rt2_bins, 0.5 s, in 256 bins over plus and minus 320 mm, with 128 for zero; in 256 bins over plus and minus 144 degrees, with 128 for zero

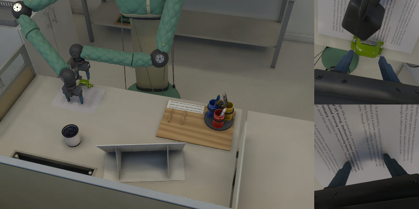R 609 -391 13, 0 0 -100, 17 99 0, 80. L 456 -366 81, 0 0 -100, -17 -99 0, 62. Base. Camera 2026 310 1519, -68 -9 -72, -10 99 -3

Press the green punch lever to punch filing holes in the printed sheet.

0 149 124 128 128 128 128 69 128 128 128 128 128 128 57 128 128 128
